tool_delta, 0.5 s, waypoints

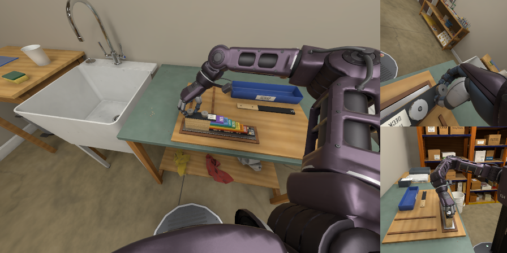R 2 346 345, 1 100 0, -96 1 -27, 25, tips 13 21 104, 20 58 105, 6 59 105, -8 35 47, -18 35 43. Base. Camera 1304, 0 79 62, 100 0 0

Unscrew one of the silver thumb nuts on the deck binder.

R501501499500500598502t500499500i500501500m500501500r499500503l500499502 B500500500
